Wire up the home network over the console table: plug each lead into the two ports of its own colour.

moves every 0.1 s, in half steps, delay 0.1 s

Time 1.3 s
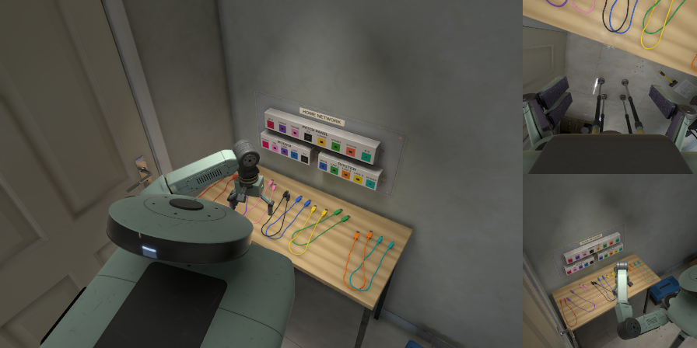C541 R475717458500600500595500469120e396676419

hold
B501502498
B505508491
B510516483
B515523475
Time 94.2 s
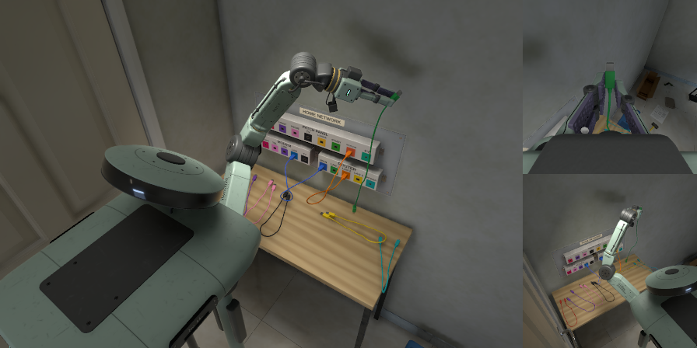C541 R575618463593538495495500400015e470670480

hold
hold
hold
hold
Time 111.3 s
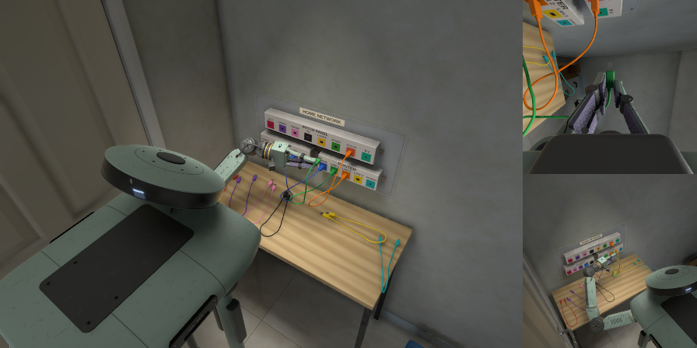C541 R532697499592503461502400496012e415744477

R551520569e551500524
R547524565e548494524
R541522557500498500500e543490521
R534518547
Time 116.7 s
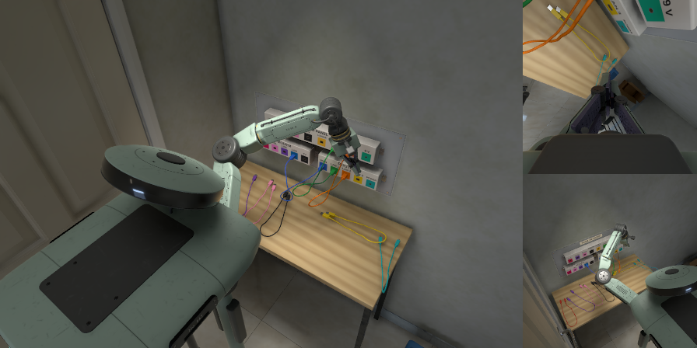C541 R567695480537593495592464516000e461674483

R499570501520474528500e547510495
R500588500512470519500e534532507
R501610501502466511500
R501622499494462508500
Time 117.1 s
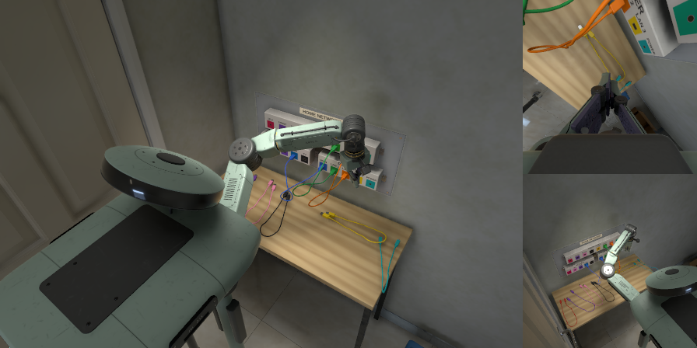C541 R568713480513598515592483534000e474679483

R502626496491460511500e522546513
R500628497496458517500e535536503
R494622503503460524500e547524493
R488612511507464526500e553526490
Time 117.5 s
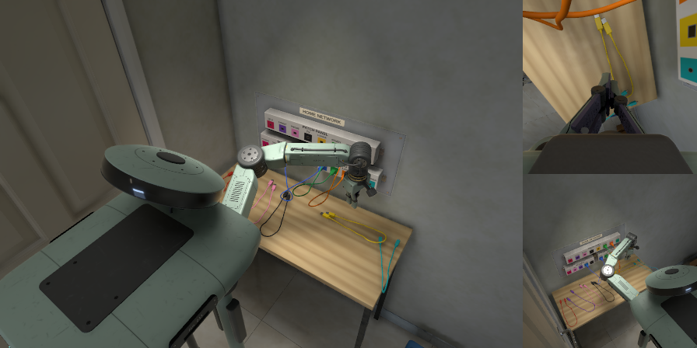C541 R568741479498599514579493561000e481687484

R479590527509472522500e534528496
R469566541508484515500e507524505
R457546554505492509500e478514512
R451534563e457510517
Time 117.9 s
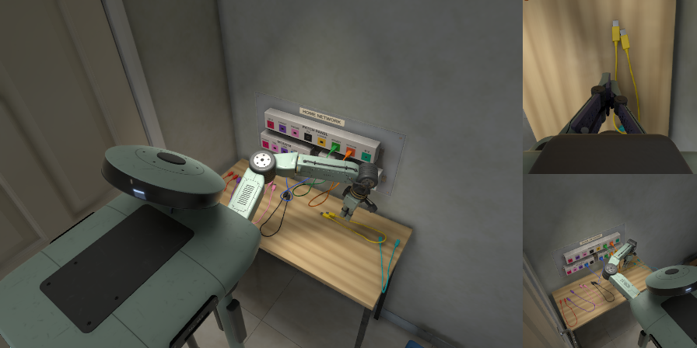C541 R562759486480597517567500574000e484692485

R451524560
R458520552
R471514537
R483510523500500500527
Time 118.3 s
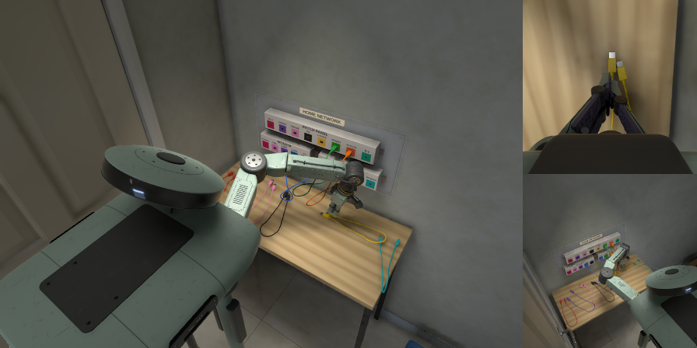C541 R554764497480596518567500574000e476694488

R492504512
hold
hold
R500500500
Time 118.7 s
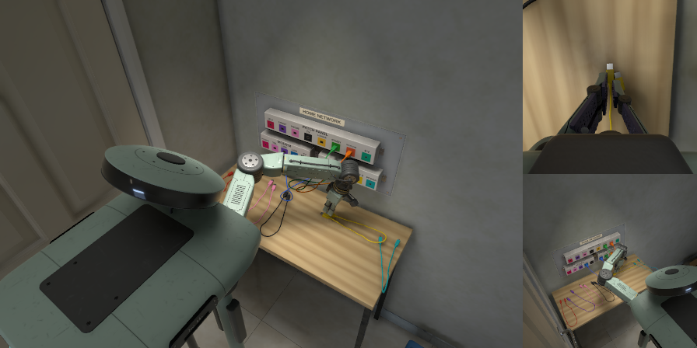C541 R551765500480596518567500574012e474695488

hold
hold
hold
hold
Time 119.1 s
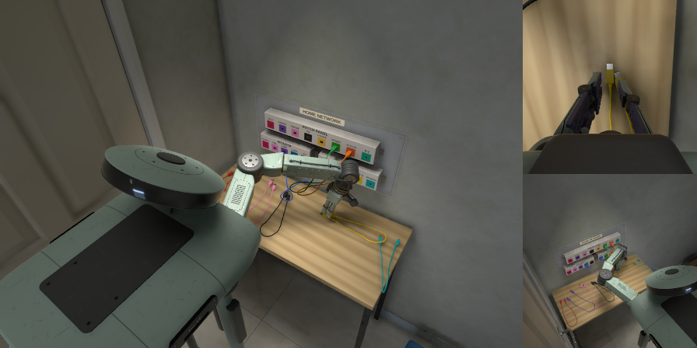C541 R551765500480596518567500574027e474695488

hold
R499500501
R493504507499500499500
R484510515497498497500
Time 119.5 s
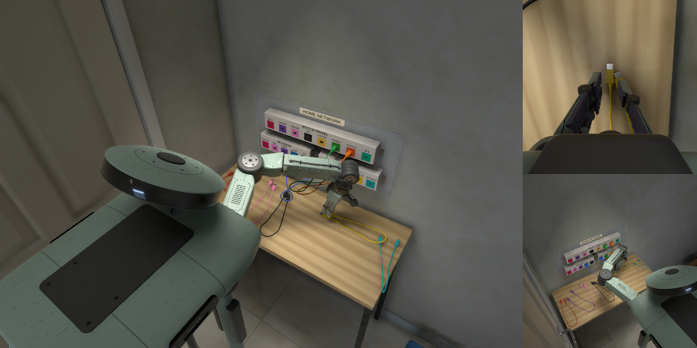C541 R551765501480596518567500574027e473695489

R473518524495496494500e464506508
R469522528493494493500
R475526523
R488528511497498497500
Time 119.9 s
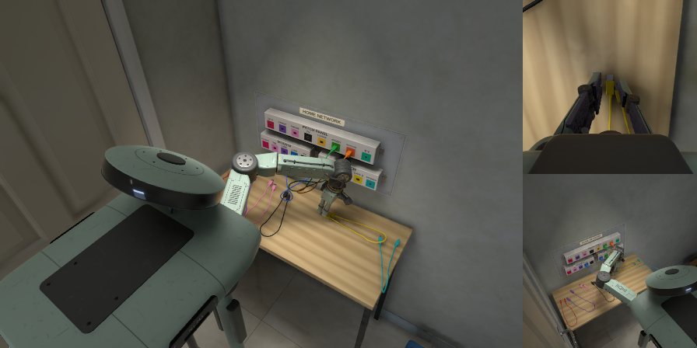C541 R546769505483597515565500576027e466697490

R494526500499498499500
R495518494499496499500
R489508488499492501500
R483502478499486501500
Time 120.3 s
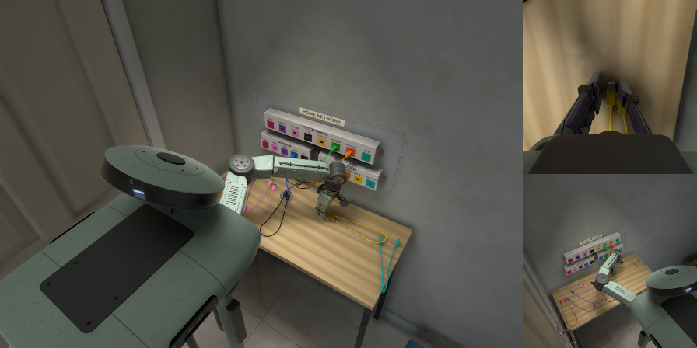C541 R544773505484598514563499578027e465699491

R480500472500482500500
R480500472500482500500e484492501
R484500476497486500500e489490499
R488500484497490500500e492494500
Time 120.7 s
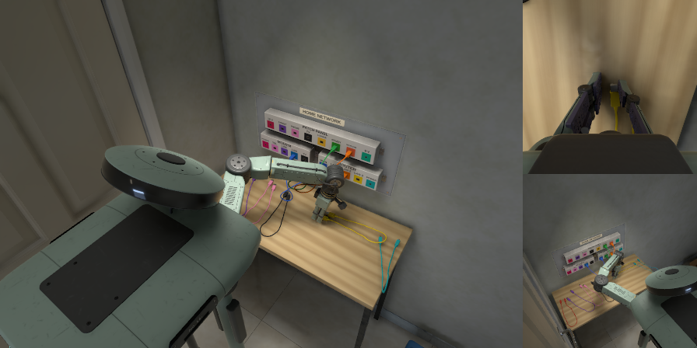C541 R540773499482598512553500585027e462698491

R493500493500494500500e497498500
Re500500500
hold
hold
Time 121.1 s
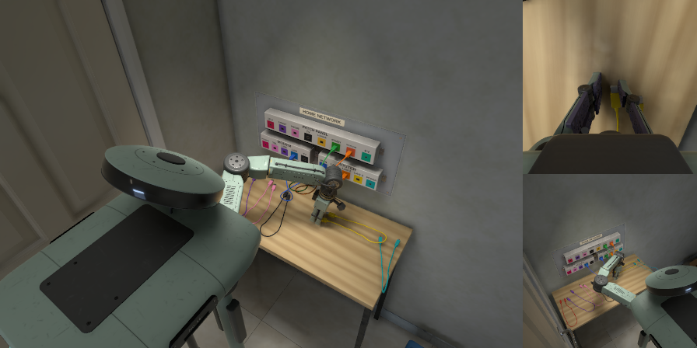C541 R539773498482598511550500587027e461698491

hold
hold
hold
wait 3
R501500501500496503500
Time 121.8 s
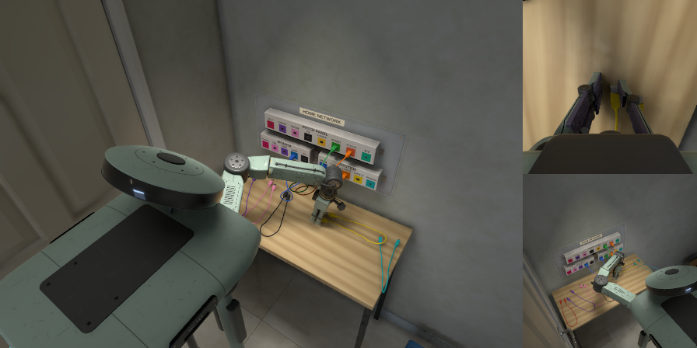C541 R539773498482598511550500587027e461698491

R503500503503492506500
R505500506505488509500
R508498506507488510500
R517500498504492507500
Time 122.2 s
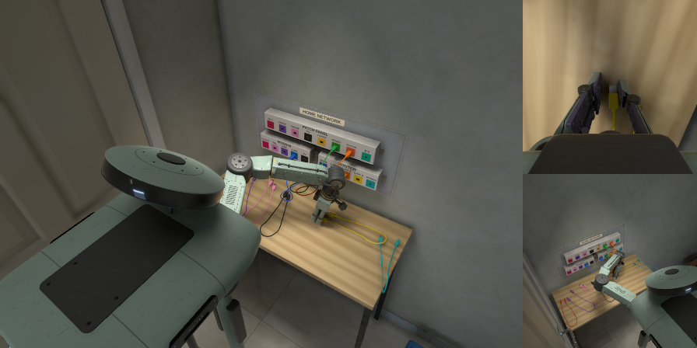C541 R540773499476596512544500590027e466697490

R525500491501496504500
R532500488
R533500486
R525502489
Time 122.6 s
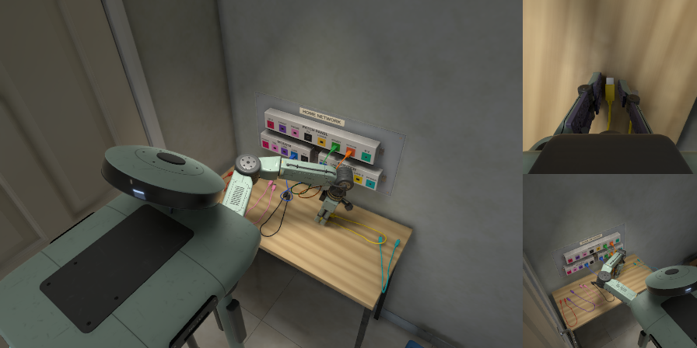C541 R545773497473596512542501591027e474699489

R516502491
R510500496
hold
R500500500
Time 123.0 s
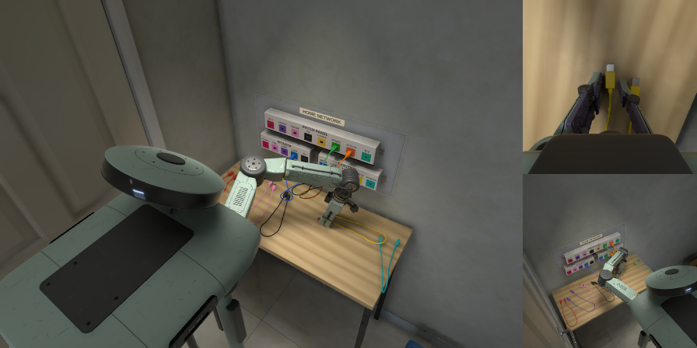C541 R549773496473596512542501591027e476699489

R500500500501498499473
R500500500
R500500500500500500500
hold
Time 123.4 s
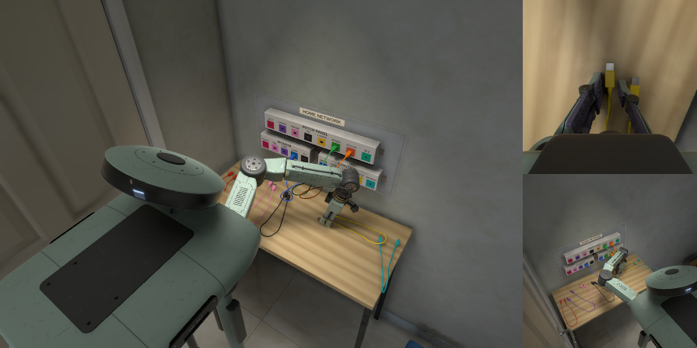C541 R549773495474596512541500591018e476699489

hold
hold
hold
hold
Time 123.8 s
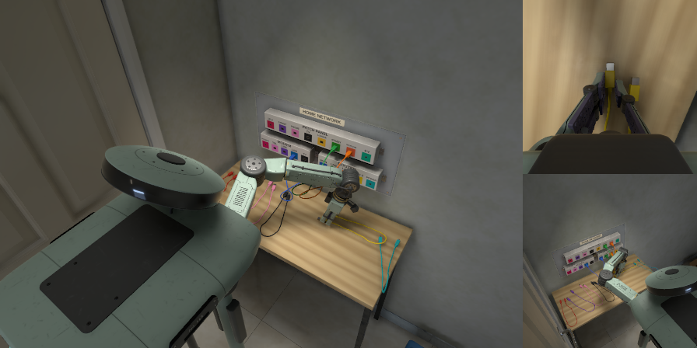C541 R549773495473596512541500591015e476699489

hold
hold
R500492500
R500482500e500482497
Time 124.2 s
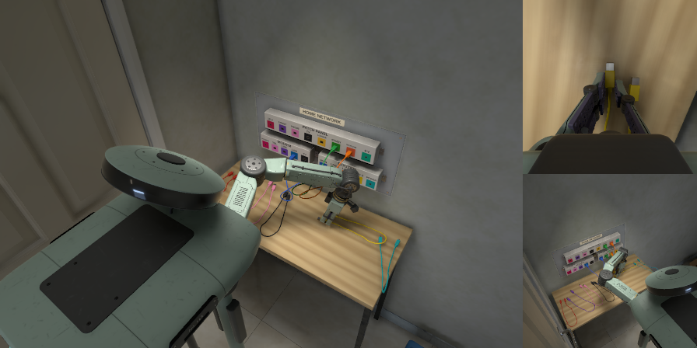C541 R549773495473596512541500591015e476699489

R499468493500504500500
R498460483499512499500
R496458466496524498500
R494462446495536497500
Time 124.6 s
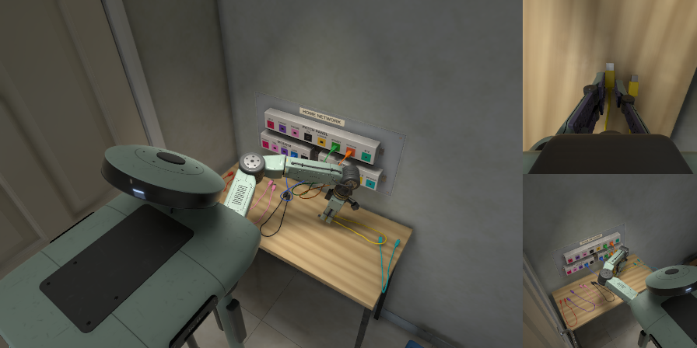C541 R548766493475596513547500588015e474694488

R493468423495550497500
R491478412495560497500e480480499
R490482405495566497500e485480498
R490482405497566497500e492486497
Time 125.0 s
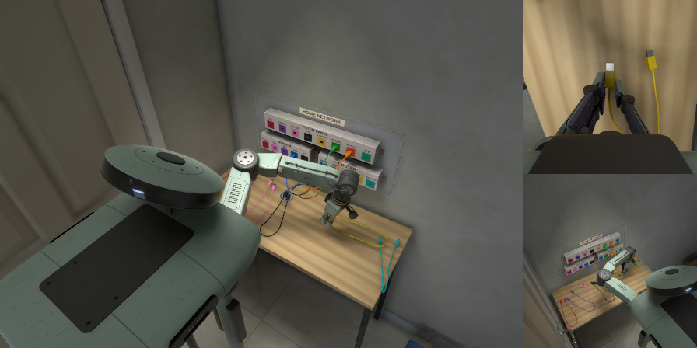C541 R547760478483597518574501568015e470690488

R494478409499566499500e497486497
R497470416497568500500e500488497
R505456437494572500500e496490498
R512442457493574498500e489492499
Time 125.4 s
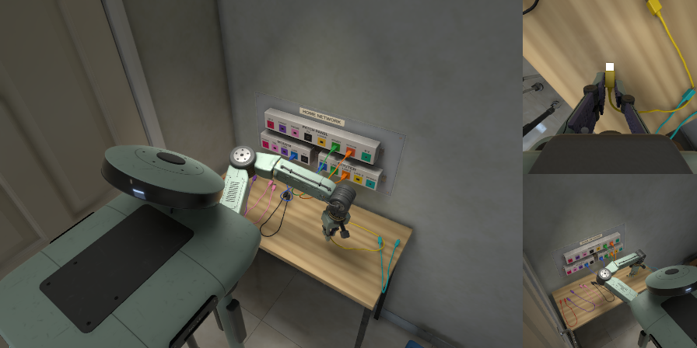C541 R545754457496597522599500517015e469686487

R521430478493574495500e482494500
R527420492495576494500
R528416499497578494500
R530414500499578493500
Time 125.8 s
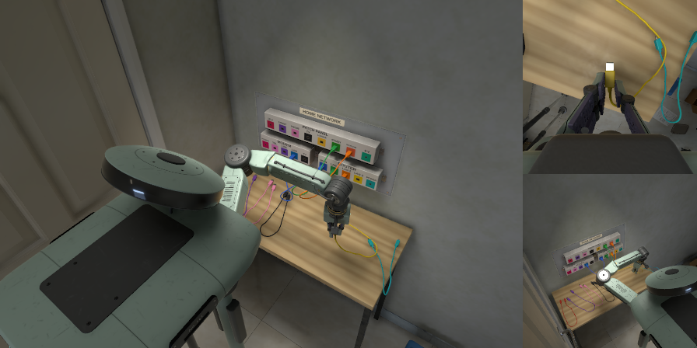C541 R550738453511598516592496461015e465686488

R528416499500578492500e494504503
R528416499503576489500e499502501
R530414497508578485500e501504501
R531414499512578484500e508506500
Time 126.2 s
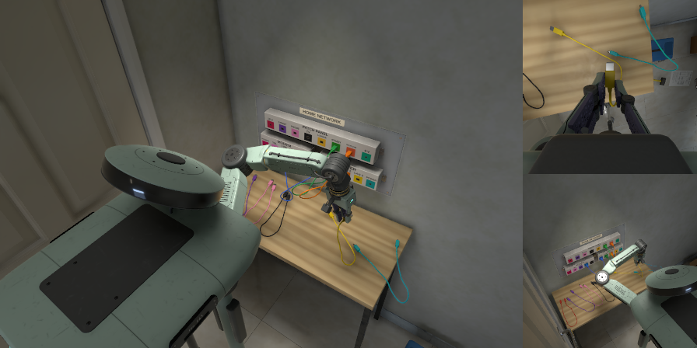C541 R556719453525597507555492417015e465687488

R528412499514570482500e510504499
R528406499513564478500e510502499
R526400499511548471500e501496499
R523390498509534465500e496492498
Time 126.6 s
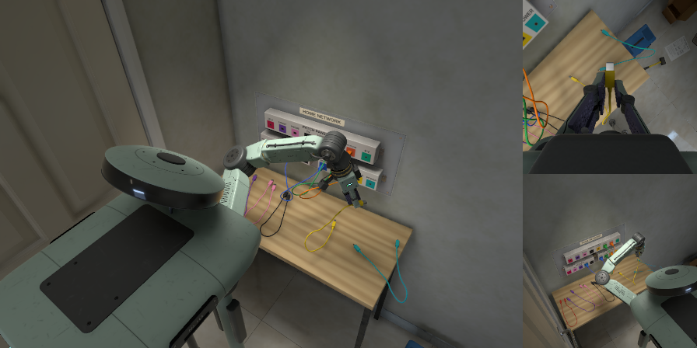C541 R563699452541591499507496400015e466687488

R517382498505518461500e490490498
R517376498502506458500e487488498
R514372498499502457500e492486497
R513372499499500460500e497482494
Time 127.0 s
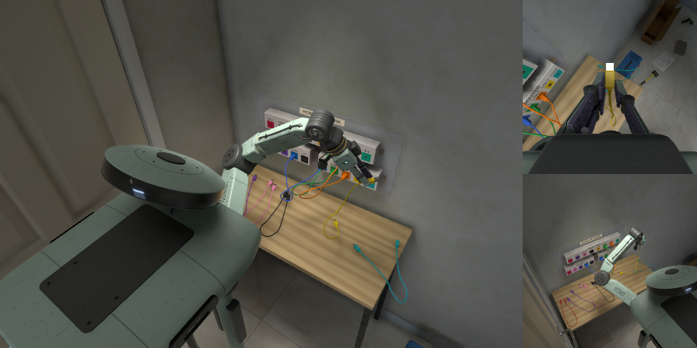C541 R566673452565576496494500400015e465684487

R508370500498500464500e500476492
R506368500496500466500e502470487
R503372500499500469500e504466486
R503374500499498472500e508462482
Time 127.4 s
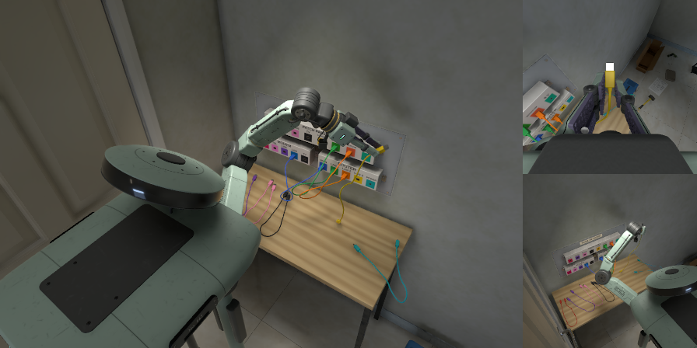C541 R568645452583556495494500400015e465677484

R503384497497498473500e508466482
R501402499498500477500e508472485
R501428501498500483500e506480489
R503456500499498490500
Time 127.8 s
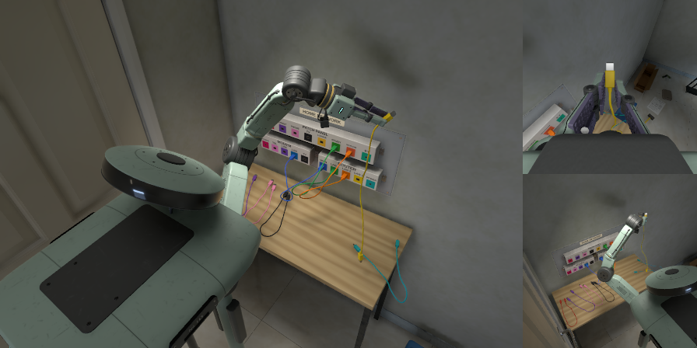C541 R568622452591541494494500400015e467670481

R503482500500498494500
R501494499500500497500
hold
R500502500
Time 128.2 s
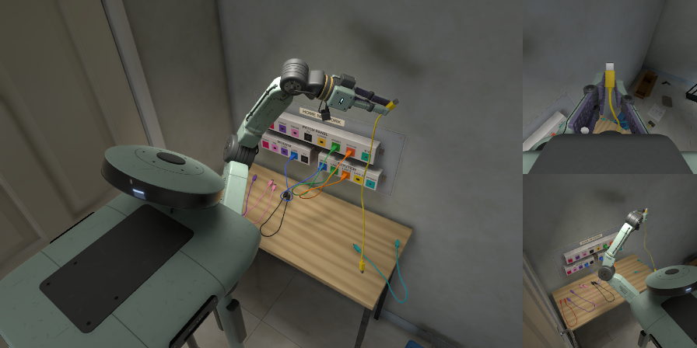C541 R568618452593537495494500400015e468670480

hold
hold
hold
hold
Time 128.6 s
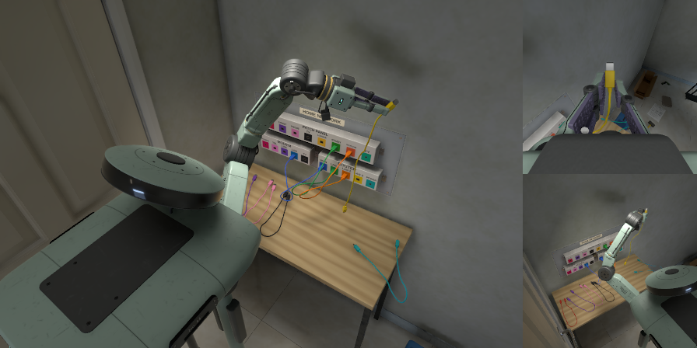C541 R568618452593537495494500400015e468670480

hold
hold
hold
hold
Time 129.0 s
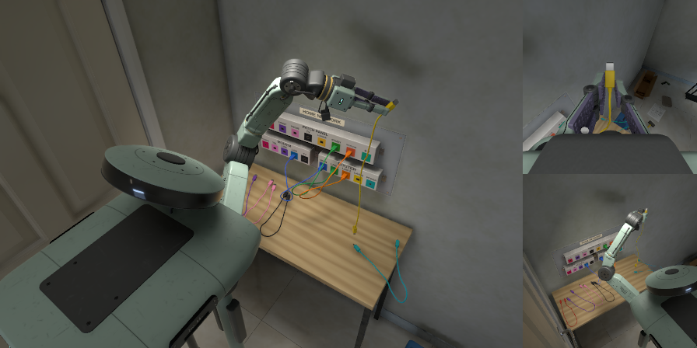C541 R568618452593538495494500400015e468670480

hold
hold
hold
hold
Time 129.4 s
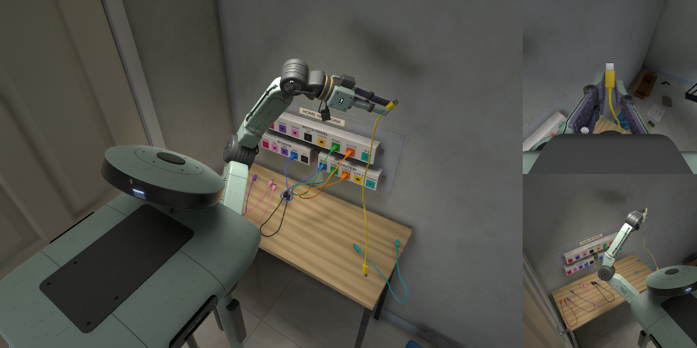C541 R568618452593538495494500400015e468670480

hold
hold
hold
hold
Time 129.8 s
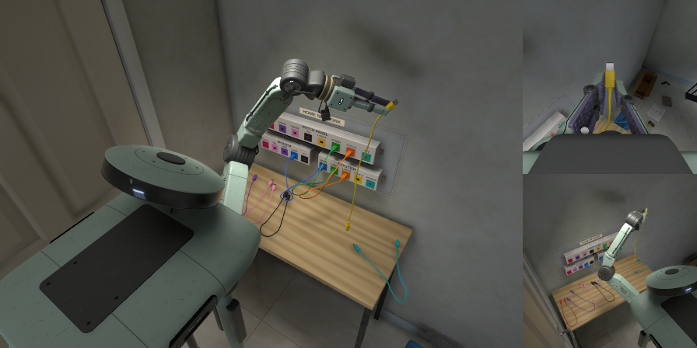C541 R568618452593538495494500400015e468670480

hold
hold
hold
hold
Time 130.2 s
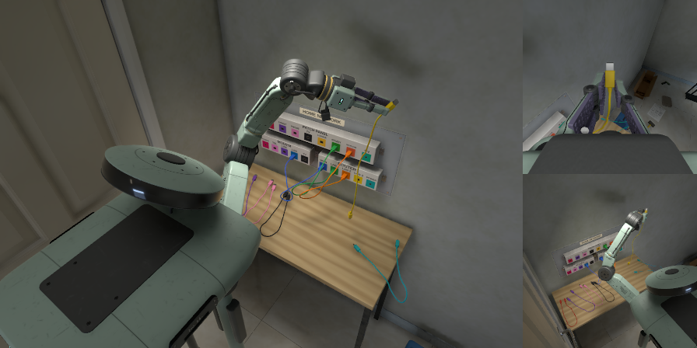C541 R568618452593538495494500400015e468670480

R497500494
R496500487
R496500474500502500500
R495500464500504500500
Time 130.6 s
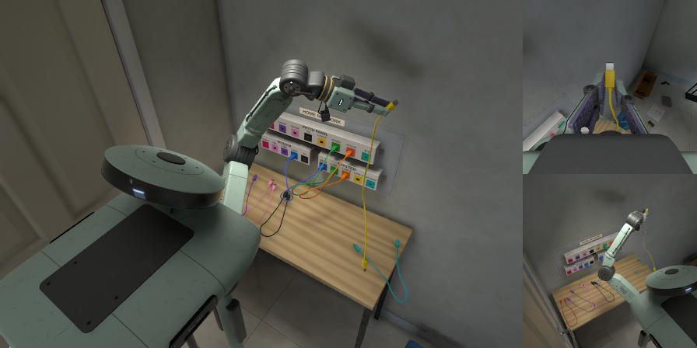C541 R568618450593537494494500400015e468669480

R492500456500504500500
R491498449500504500500
R492498446500506500500
R492500446500506500500
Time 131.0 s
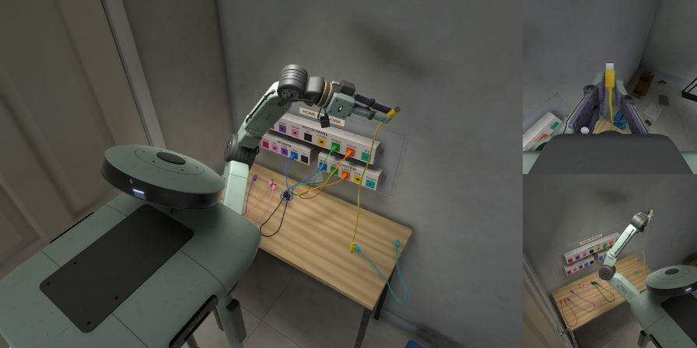C541 R566618440592537492491500400015e469668479

R491504449500504500500e526502496
R491508449500504500500e529504496
R493522447499506501500e516506499
R491534449
